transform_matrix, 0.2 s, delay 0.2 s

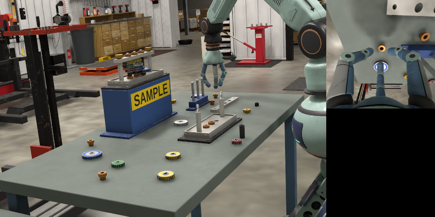R 329 -439 62, 0 0 -100, 80 59 0, 40, tips 0 -28 147, 24 14 146, -24 14 147. Base. Camera 314 1521 438, 12 -96 -23, -99 -11 -8
matrix: -0.594 0.805 0.001 0.329 0.805 0.594 -0.003 -0.439 -0.003 -0.001 -1.000 0.062; gripper: 0.040; thumb: 0.000 -0.028 0.147; index: 0.024 0.014 0.146; middle: -0.024 0.014 0.147
base: 0.000 0.000 0.000

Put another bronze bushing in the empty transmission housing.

matrix: -0.594 0.805 0.001 0.328 0.805 0.594 -0.003 -0.436 -0.003 -0.001 -1.000 0.038; gripper: 0.028; thumb: 0.000 -0.022 0.147; index: 0.020 0.012 0.147; middle: -0.019 0.011 0.147
